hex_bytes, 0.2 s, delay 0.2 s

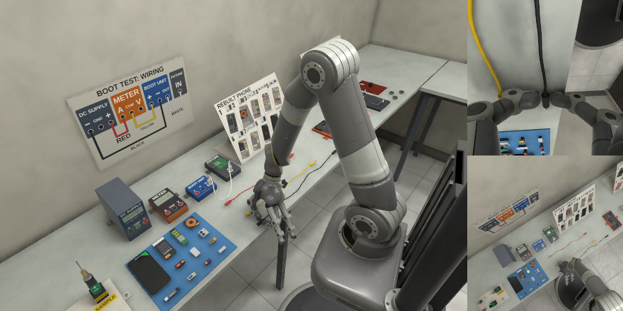R 49 897 695, -22 94 -27, 65 -7 -76, 12, tips 0 -19 156, 30 125 157, 0 17 160, -30 124 157. Base. Camera 1721, -4 63 77, 100 6 0

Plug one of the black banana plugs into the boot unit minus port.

800800800800800800F5C8007C98038008008008007E1800800800800800800800
